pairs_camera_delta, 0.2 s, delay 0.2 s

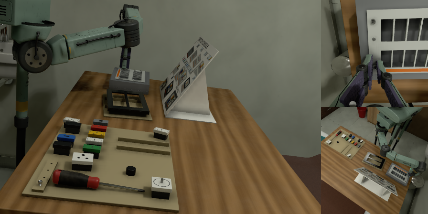R -171 -200 1879, -14 94 30, 0 30 -95, 7. Base. Camera 454, 14 -95 -29

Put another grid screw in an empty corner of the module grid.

position x=-3 y=+2 z=-4 rotation rx=-6.9 ry=+46.5 rz=+14.8 grip=-7 | base forward=+0 left=+0 turn_left=+0.0
